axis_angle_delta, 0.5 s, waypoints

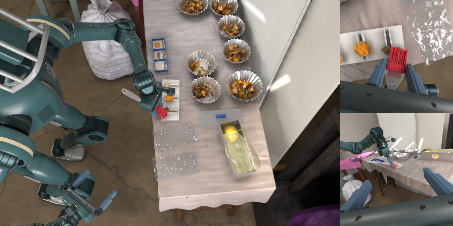R 340 -237 150, 46 89 -7, 89 -46 7, 110. L 470 124 47, 22 -4 -97, -22 -98 -1, 40. Base. Camera 620 -572 1471, -6 43 -90, 99 17 1

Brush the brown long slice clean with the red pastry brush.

right position: 0.0 0.0 0.0
left position: 0.3 2.2 -0.1; rotation: 0.69 -0.69 -0.22 0.1; gripper: 3.0
base: 0.0 0.0 0.0
